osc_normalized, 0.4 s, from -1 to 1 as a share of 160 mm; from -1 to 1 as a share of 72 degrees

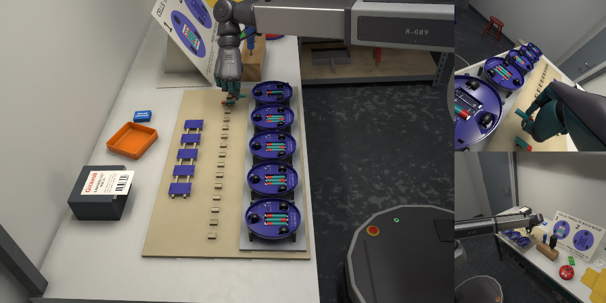R 670 -179 69, 0 0 -100, 0 100 0, 0, tips 15 37 122, 17 58 121, 6 33 75, -8 29 68, -17 31 60. Base. Camera 546 790 778, 13 -71 -69, -99 -8 -10

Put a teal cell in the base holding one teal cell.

[-0.485, -0.123, 0.103, 0.000, 0.003, 0.006, 1.00, 0.000, 0.000, 0.000, 0.000, 0.000, 0.000, 0.000, 0.000, 0.000, 0.000, 0.000, 0.000, 0.000, 0.000, 0.000, 0.000, 0.000, 0.000]
